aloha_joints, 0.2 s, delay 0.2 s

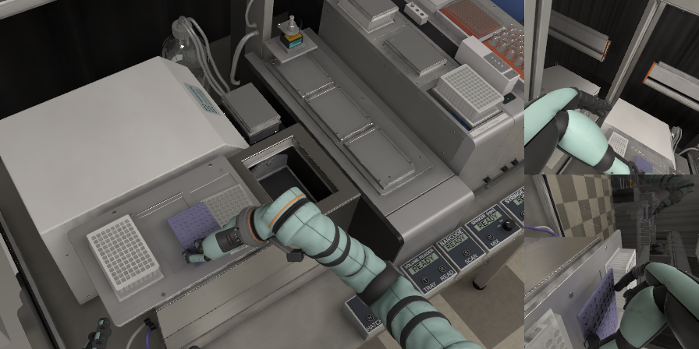R joints 57 22 -13 111 88 -114 -10, 527 -57 382, 62 -1 -79, 0 100 -1, 42, tips 13 4 98, 12 79 98, 5 38 52. L joints 130 81 -39 129 -126 123 -71, 309 130 711, 56 -72 -42, -76 -65 10, 81, tips 13 10 103, 18 -89 104, 3 -89 105. Torso joints 252. Camera 105 158 1295, 44 -34 -83, -55 -83 5
[2.262, 1.422, -0.684, 2.259, -2.207, 2.148, -1.241, 1.00, 0.013, 0.010, 0.103, 0.018, -0.089, 0.104, 0.003, -0.089, 0.105, 0.993, 0.392, -0.232, 1.945, 1.542, -1.982, -0.170, 0.52, 0.013, 0.004, 0.098, 0.012, 0.079, 0.098, 0.005, 0.038, 0.052, 0.252]

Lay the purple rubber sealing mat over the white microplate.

[2.262, 1.423, -0.684, 2.259, -2.207, 2.148, -1.241, 1.00, 0.013, 0.010, 0.103, 0.018, -0.089, 0.104, 0.003, -0.089, 0.105, 0.934, 0.494, -0.121, 1.969, 1.634, -2.011, -0.198, 0.33, 0.013, 0.011, 0.098, 0.013, 0.067, 0.098, 0.005, 0.038, 0.052, 0.252]
